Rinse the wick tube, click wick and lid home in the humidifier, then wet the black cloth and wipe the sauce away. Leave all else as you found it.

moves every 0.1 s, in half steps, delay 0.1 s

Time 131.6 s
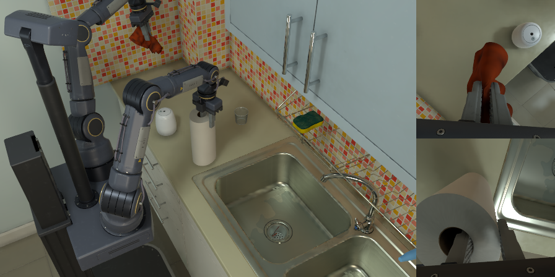C543 R493778574498600498572500431030e445698515 L431739669515599496463502407009e375697610

R584502543
R576506540
R547516523
R517524506
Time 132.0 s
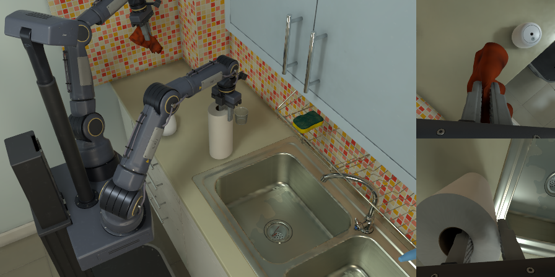C543 R510779583498600498572500431030e457710526 L432739669515599496463502407009e375697610

R501518498
R498510496
hold
hold
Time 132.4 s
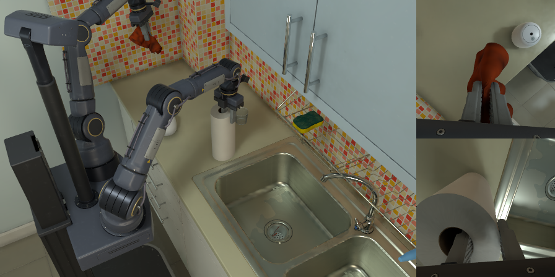C543 R511783584499600498572500431030e459713528 L431739669516599496463502407009e375697610

R498500499502500501520
hold
hold
R498500496
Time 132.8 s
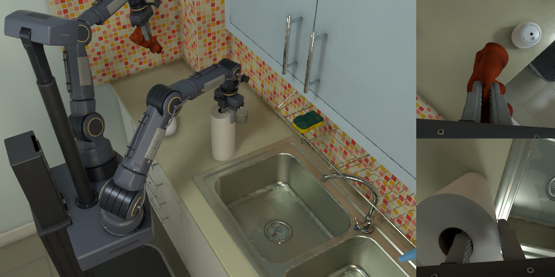C543 R511783584499600499572500431038e459713528 L431739669515599496463502407009e375697610

hold
hold
hold
R499492497
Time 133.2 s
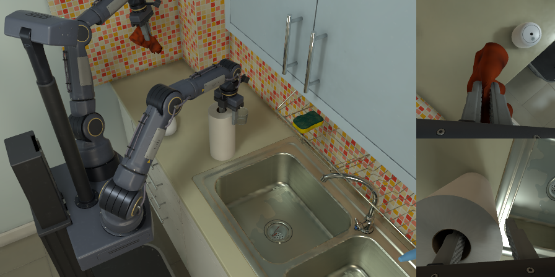C543 R511783584498600499572500431050e459713528 L431739669515599496463502407009e375697610

R499480497
R497460498
R493442500501500498540
R476438508501500498540
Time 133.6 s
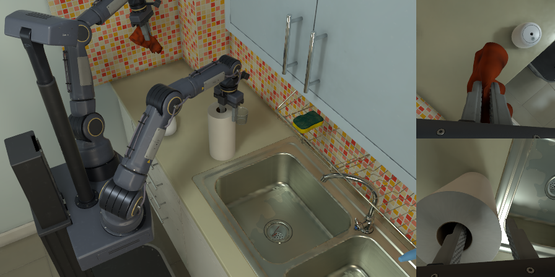C543 R511778584498600499572500431050e459712527 L431739669515599496463502407009e375697610

R449448519502500497540
R423464534505498496540
R402474544506500494540
R393488547507500493529
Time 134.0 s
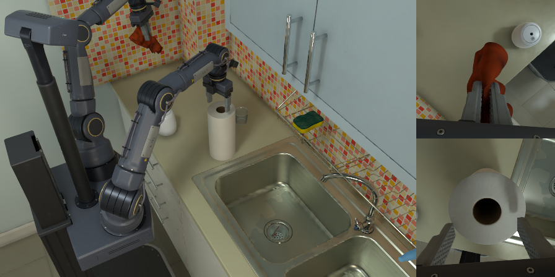C543 R499768590501600501573500431087e452708526 L431739669515599496463502407009e375697610

R393498547510500492500e428476504
R393512547510500492500
R396524547511500490500
R400536547511500490500
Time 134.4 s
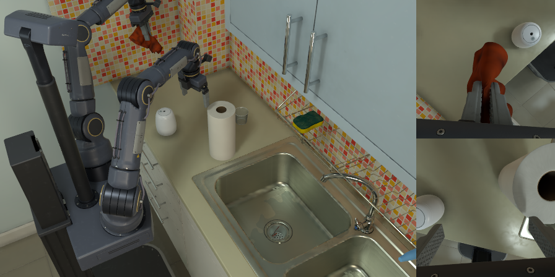C543 R477769600507599507572500431109e438703527 L431739669515599496463502407009e375697610

R403546547512500489500
R401552545515500488500
R401552545515498488500
R402548544514498490500
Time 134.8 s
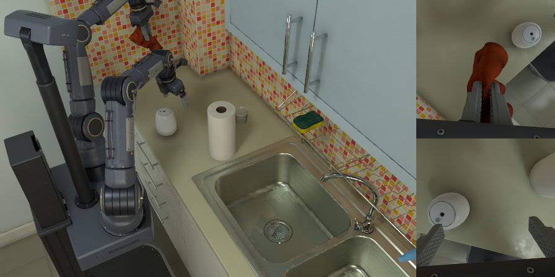C543 R457779611515597516572500431109e425702529 L431739669515599496463502407009e375697610

R408548543512500489500
R425540535511500490500
R447526523507500493500
R472512510505500496500
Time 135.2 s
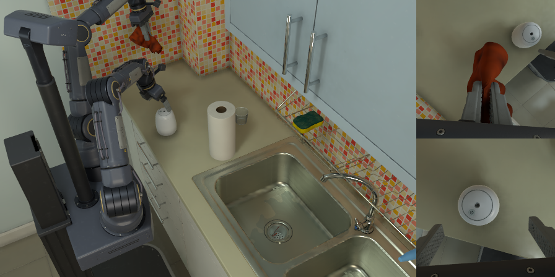C543 R439789619522594524573500431109e411706533 L431739669515599496463502407009e375697610

R489504502
hold
hold
hold
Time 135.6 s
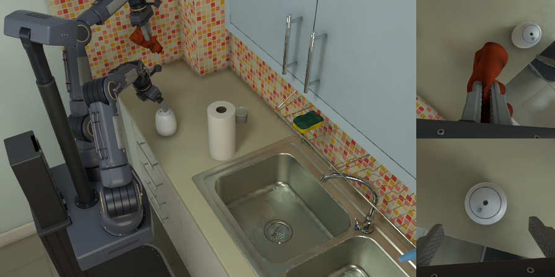C543 R437790621524594525573500431109e408707534 L431739669515599496463502407009e375697610

R503508499
R507522504
R516544513
R521560519
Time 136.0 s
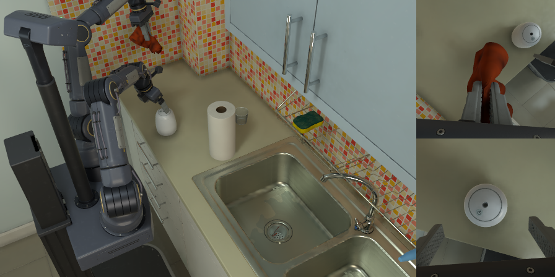C543 R438793622524594525573500431109e409708535 L431739669515599496463502407009e375697610

R524570522
R520572520
R516568515
R512560510502500501500
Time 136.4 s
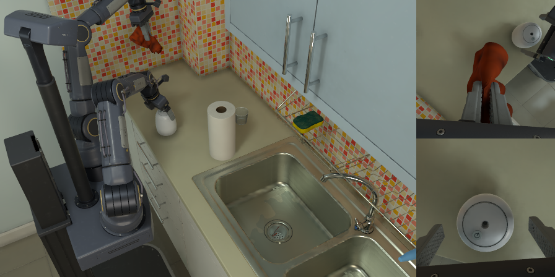C543 R443808626523594525573500431109e412716543 L431739669515599496463502407009e375697610

R507550504
R501542498e495524518
R498532496500500500500
R499518497
